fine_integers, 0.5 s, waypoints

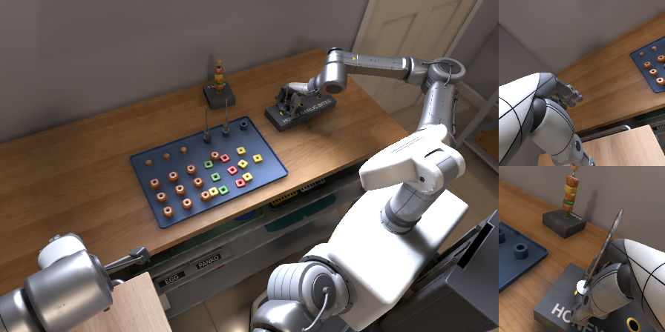R 581 -285 39, 4 33 -94, 100 -5 2, 0, tips 18 39 122, 19 62 123, 7 49 68, -11 46 60. L 359 504 324, 0 0 -100, -100 0 0, 104, tips 9 10 133, 25 -112 135, 6 -113 135, -11 -113 131. Camera 33 485 967, 39 -45 -80, -69 -72 6
58127,-28542,3915,-21013,-20011,-3747,17,1778,3881,12163,1893,6156,12337,684,4880,6790,-1083,4649,5986,35906,50442,32397,22204,-22199,-9,10370,876,996,13308,2488,-11245,13485,649,-11257,13531,-1133,-11326,13128

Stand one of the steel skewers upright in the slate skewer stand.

58138,-28583,3669,-21017,-20006,-3724,502,1708,3499,12148,1851,6590,12299,685,4801,6869,-1081,4653,5979,35941,50427,32395,22211,-22207,-3,10370,876,996,13308,2488,-11246,13485,649,-11257,13531,-1133,-11326,13128
